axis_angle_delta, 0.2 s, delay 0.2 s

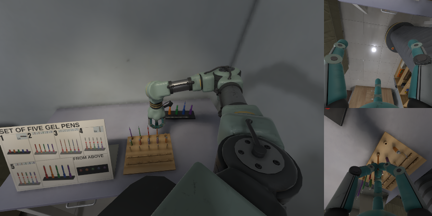R 429 -364 119, 1 0 -100, -77 64 -1, 0, tips 0 -8 146, 7 4 146, -6 4 146. L 359 268 369, 0 1 -100, 0 -100 -1, 142, tips 0 82 147, 71 -41 147, -71 -41 147. Base. Head -45 42. Camera 85 -60 668, 52 -52 -67, -71 -71 0

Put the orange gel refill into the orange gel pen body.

right position: 1.5 -3.9 7.2; rotation: -0.23 0.13 -0.96 0.8; thumb: 0.0 1.0 -0.6; index: -1.3 -0.8 -0.9; middle: 1.3 -0.7 -0.8
left position: 0.0 0.0 0.0
base: 0.0 0.0 0.0
